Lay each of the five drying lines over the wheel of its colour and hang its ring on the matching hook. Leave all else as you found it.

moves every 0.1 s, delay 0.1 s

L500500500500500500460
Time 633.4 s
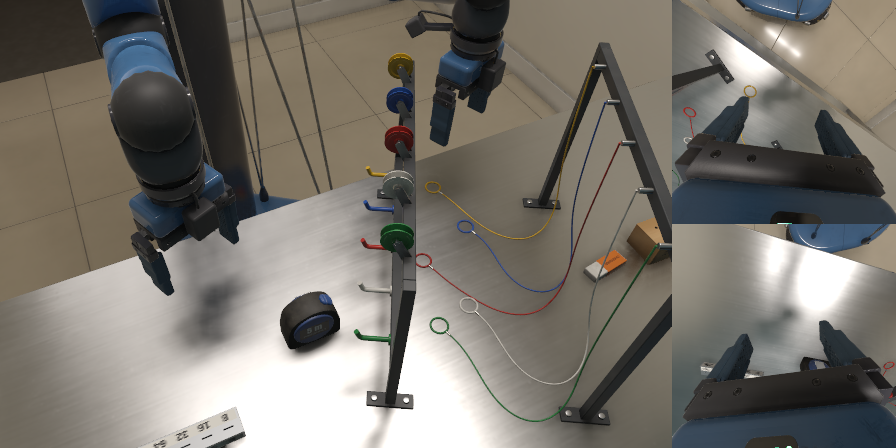C550 R457645357500600500565500576094e429610428 L547645423500600500566500575094e510607491

R500500500498500499500 L503496498498499499460
R500499500496500498500 L507489495494497498460
R500499501495500498500 L511482492491494496500
R500499501495500498500 L514475490489492495460
R500499501496500499500 L517468489487491495472
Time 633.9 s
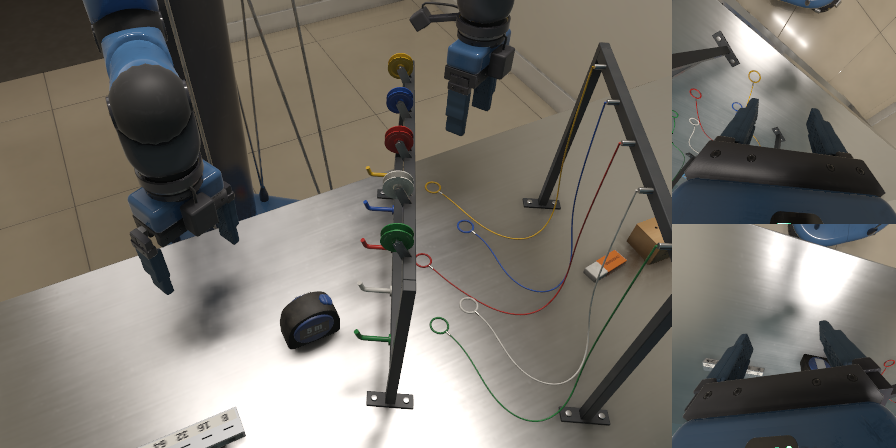C550 R457645357503600493566503575094e427610432 L552637420506599488559506580054e510607491

L518464488487491495500
L518461488487491495500
L519458488487490495500
L519456488488490495500
L518454488488490496500
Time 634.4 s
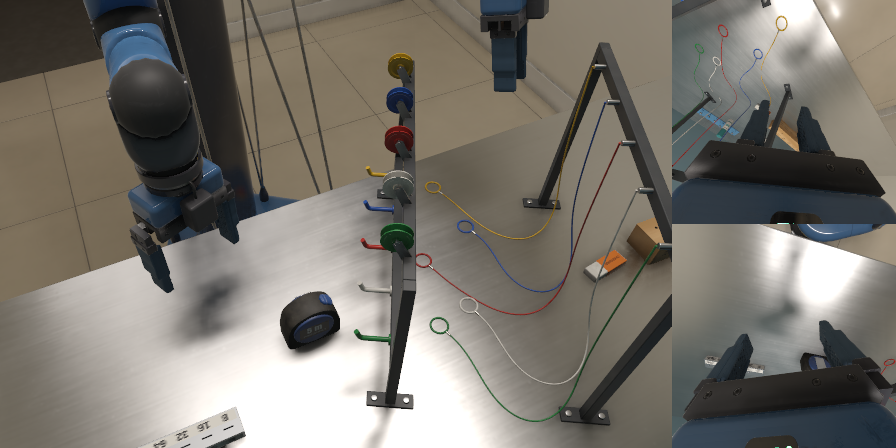C550 R457645357503600491566505575094e427610433 L561617414518593468546521586040e513606490

L518454489488490496500
L518454490489490496500
L516458491490491497500
L513464492491493497500
L511471494493494497500
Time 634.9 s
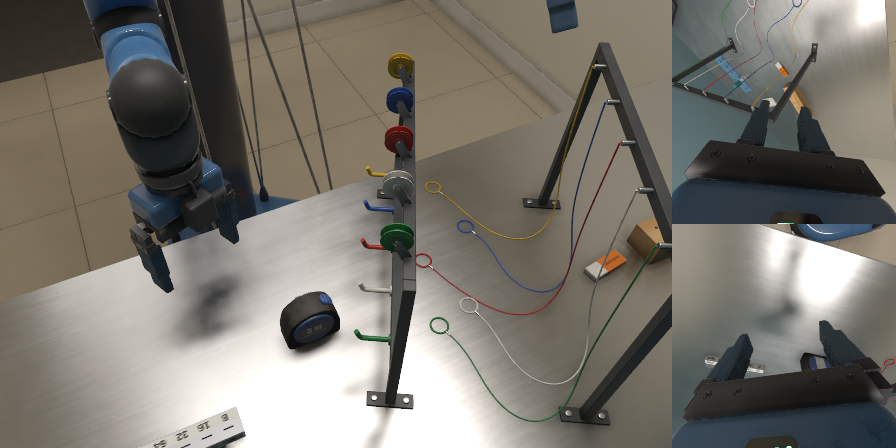C550 R457645357503600491566505575094e427610433 L572591408533582453532538587040e521602480

L508479496496496498500
L504488497498498499500
L501496499499499500500
L500499500
hold
hold
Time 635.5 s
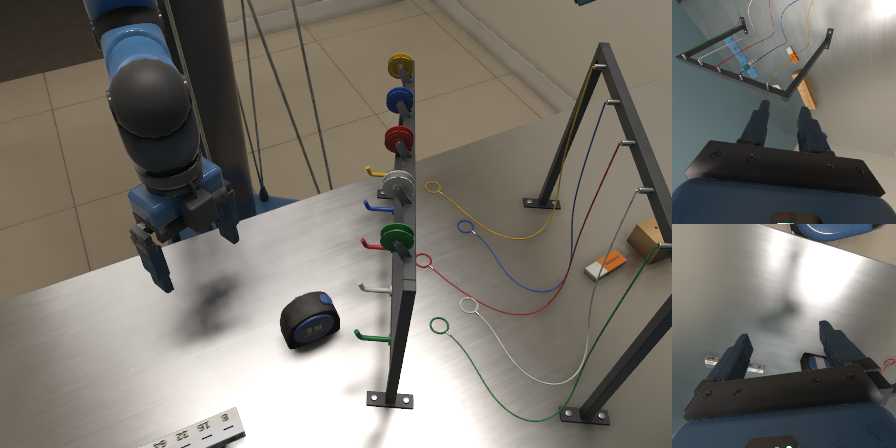C550 R457645357503600491566505575094e427610433 L574585406536579451529541587040e523600477

B500501496
B501502485
B502503470
B504505456
B505507445
B505508437
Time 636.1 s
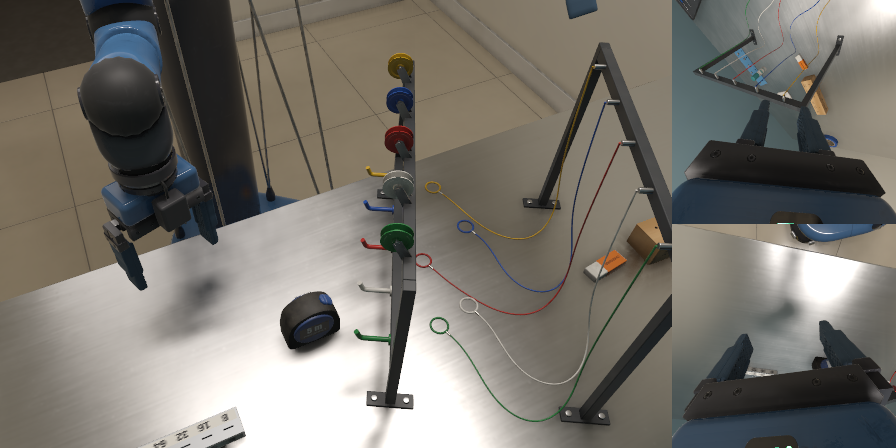C550 R445645357502600491573505568094e423610437 L567585394530579447538541583040e524600468

B505508432
B505508430
B505508432
B505507437
B504506446
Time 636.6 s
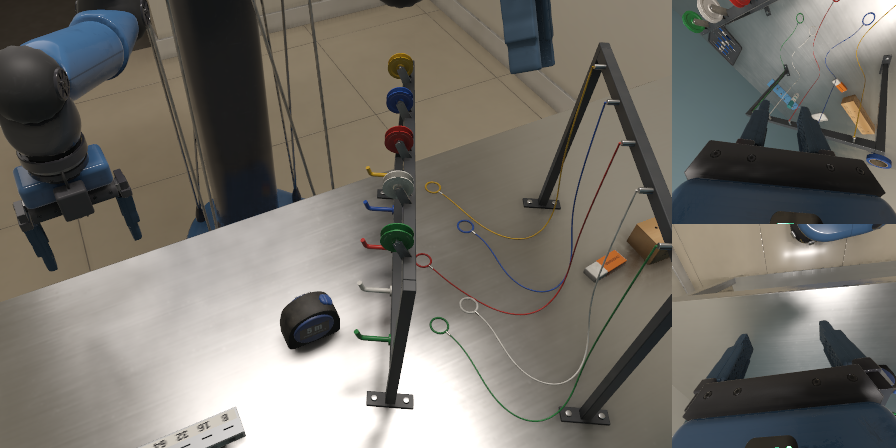C550 R418645364500600491588504546094e417610446 L545585368516579441558541570040e523600450

B503505458
B502504471
R500499501 B501502486
hold
hold
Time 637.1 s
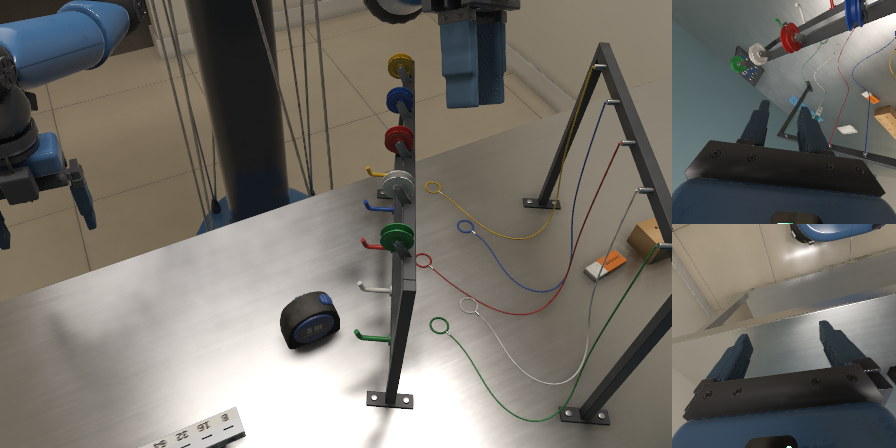C550 R407645369499600491593504536094e416610450 L533585358509579440566541563040e521600444

hold
hold
L502508498502497503495
L504518496505495506500
L506526495508493509500
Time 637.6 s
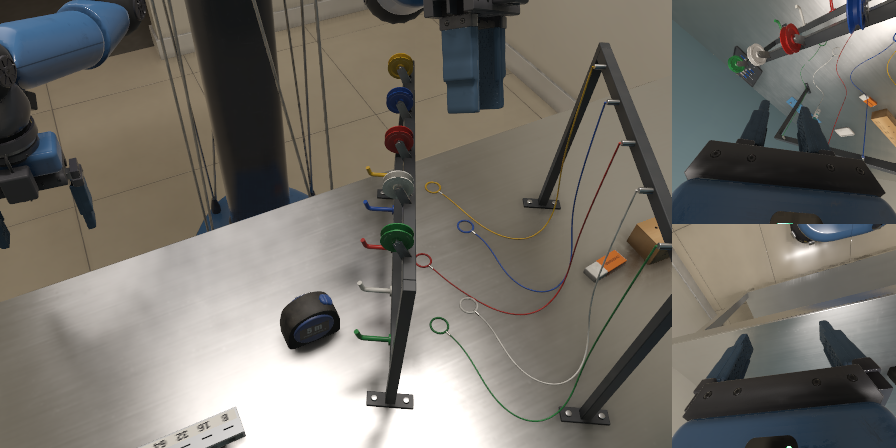C550 R407645369499600491593505536094e416610450 L534589357507582443561542567040e522600444

L507530494509491511500
L506532494509490512500
L506532494510490512500
L506531494510490511500
L506531494510490511500
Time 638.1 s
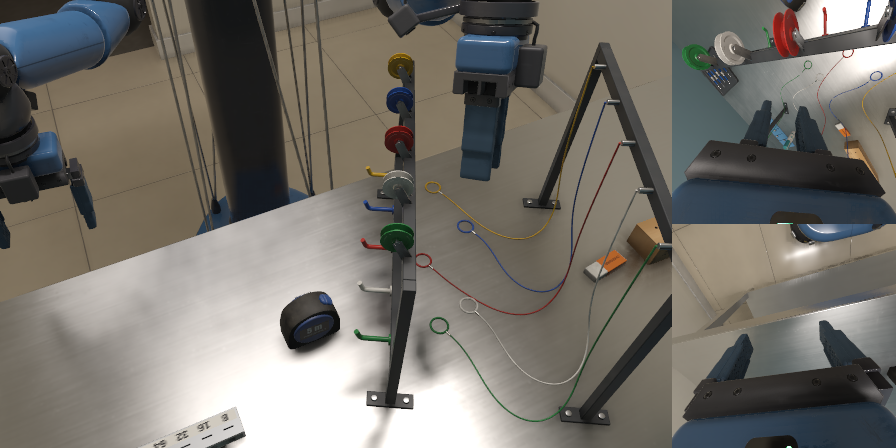C550 R407645369499600491593505536094e416610450 L537605354498591458540539583035e525599442

L505531494510490511500
L504531495509490511500
L504532495509490511500
L503533494510490511500
L501533494510490511500
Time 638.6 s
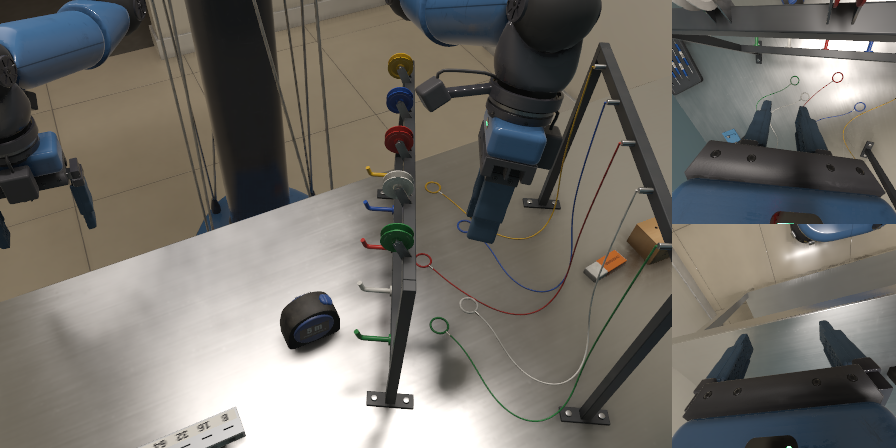C550 R407645369499600491593505536094e416610450 L540625350483596476513526596035e529595437

L500534494510490511500
L497536495510490510500
L495537495510490509500
L493535495509490508500
L491531496508491507500
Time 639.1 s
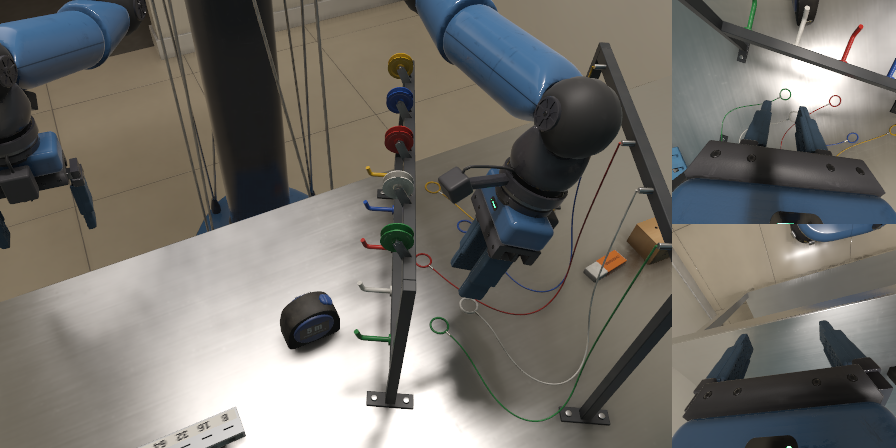C550 R407645369499600491593505536094e416610450 L538643347469594489492509599035e533590431

L492525498506494505500
L494517499503496503500
L497508499501498501500
L499501500
hold
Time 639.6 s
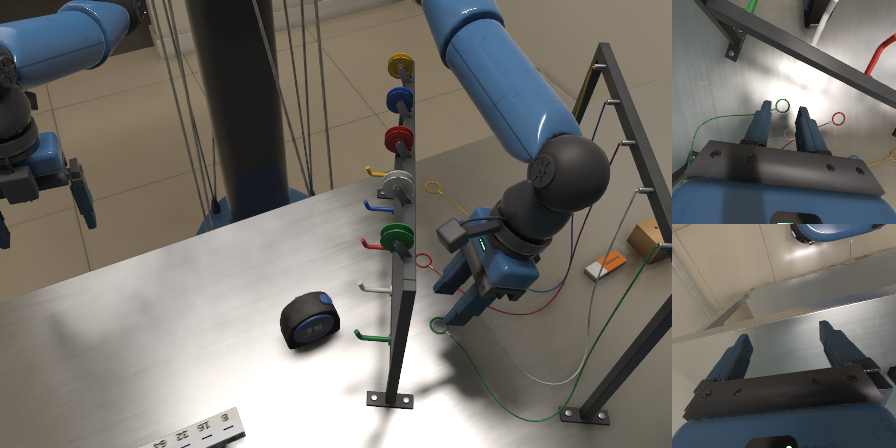C550 R407645369499600491593505536094e416610450 L535653346463593494483500599035e534585425

hold
L496510499500499500500
L493520499
L492521499
L493517498500500500500
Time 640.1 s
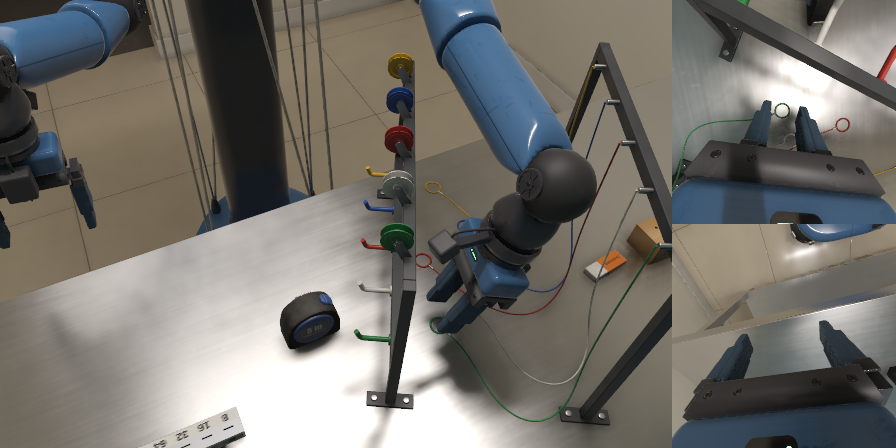C550 R407645369499600491593505536094e416610450 L533660346463593493482500598035e533584424

L494512499
L496508500
hold
hold
hold
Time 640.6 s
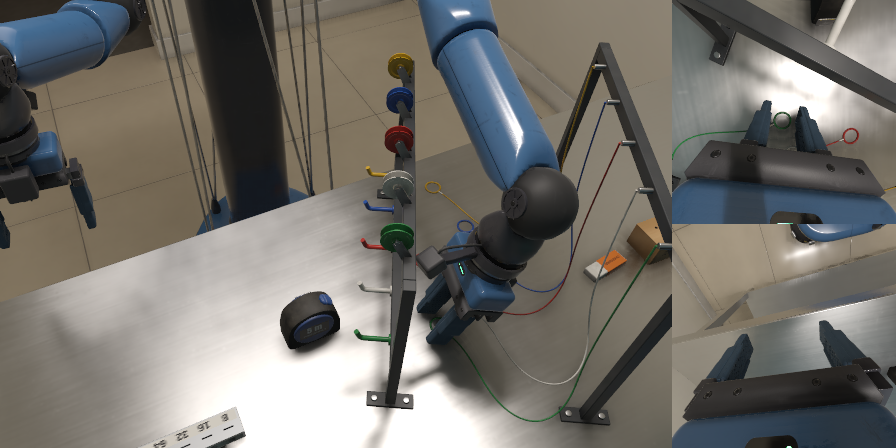C550 R407645369499600491593505536094e416610450 L531664345463593493482500598035e533583422

L500501500500500500482
hold
hold
hold
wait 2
L500501501500500500492
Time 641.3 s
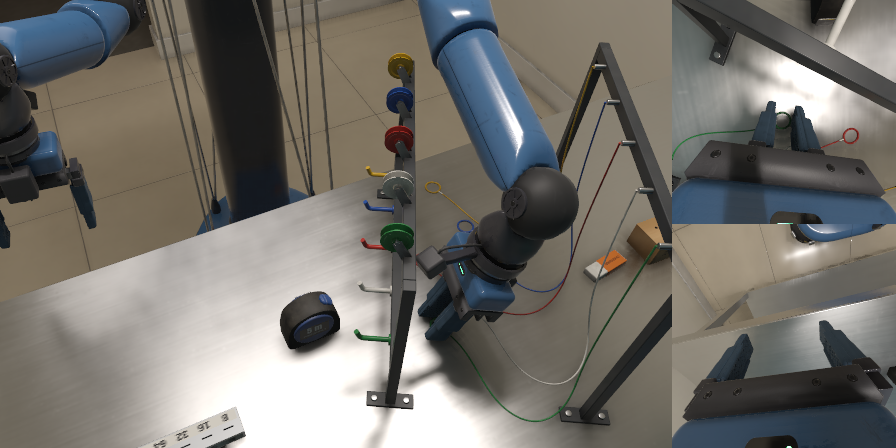C550 R407645369499600491593505536094e416610450 L531664345463593493482500598024e533582422

hold
hold
L505489500500496500500
L509474499500492499500
L510460496499489499500
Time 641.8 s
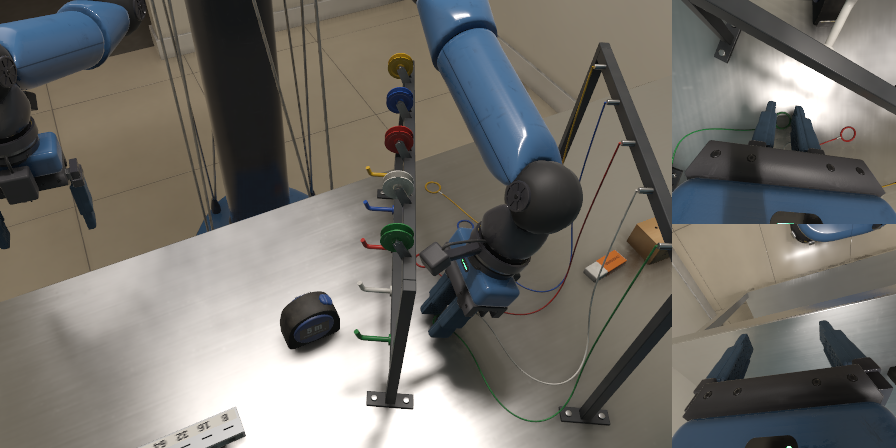C550 R407645368499600491593504536094e416610450 L533660345464593492478500598024e533584424

L509452492498487499500
L507449488499485498500
L504449485499484498500
L501449483499484498500
L499449482499484499500
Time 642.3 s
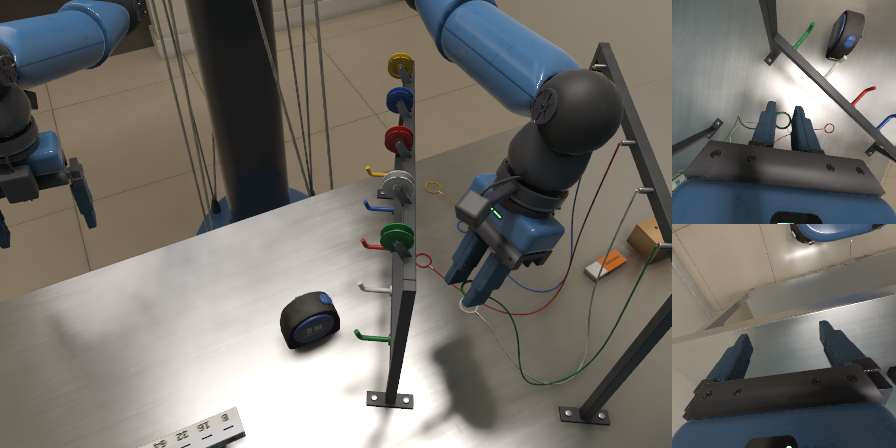C550 R407645369499600491593505536094e416610450 L536631338472594479450504586024e532588427

L497449482499484499500
L494450483499485499500
L491451483499485500500
L488452485499485501500
L481455488499487501500
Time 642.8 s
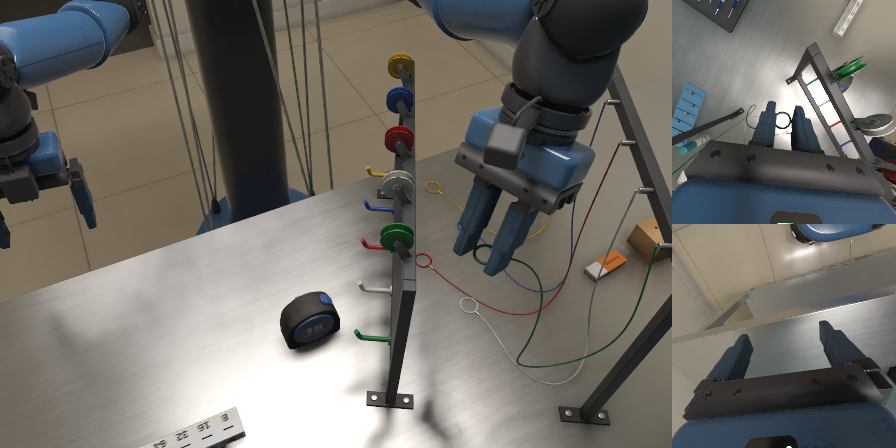C550 R407645369499600491593505536094e416610450 L532603329480593470426506567024e529580419

L476461491500489502500
L474472496500492503500
L476482501500495504500
L486492502
hold
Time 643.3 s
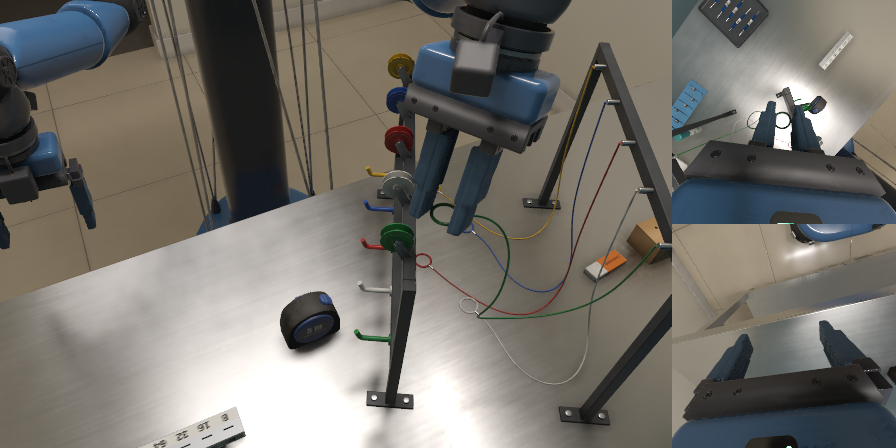C550 R407645369499600491593504536094e416610450 L521590327480592467418503557024e524576414

hold
hold
L500500500
L493501501500500501500
L481502502500500503500
